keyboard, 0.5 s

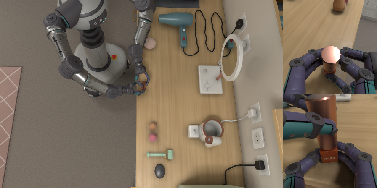R 67 1171 409, 93 29 23, 24 0 -97, 16, tips 0 -15 96, 8 12 96, -8 12 97. L 71 1125 412, 29 56 -78, -95 5 -31, 12, tips 0 13 95, 8 -9 96, -8 -11 96. Camera 1945, 5 95 30, 100 -5 0

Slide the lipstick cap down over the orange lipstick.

R> x15 L> f8 x12
